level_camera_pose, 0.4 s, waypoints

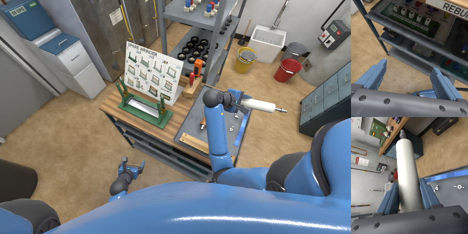R 324 546 402, 83 49 27, -20 71 -67, 44. L -242 859 203, 2 74 67, 99 8 -11, 94. Base. Camera 1682, 0 86 51, 100 0 0
R581637350583549527480571433044 L440715301502574567599508489094 B500500500

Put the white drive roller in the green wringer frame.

R580636351583548527480571433034 L439715301502574567599508489094 B531558488
